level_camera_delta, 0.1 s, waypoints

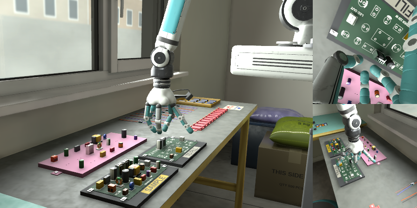R 23 294 1089, 0 100 1, -74 1 -68, 22, tips 0 -19 146, 109 -36 132, 11 15 146, -12 15 147, -110 -35 132. Camera 348, 1 18 98, 100 -3 0

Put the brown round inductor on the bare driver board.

R438501474499535500499t500499499i502499498m500500500r500500500l496498496
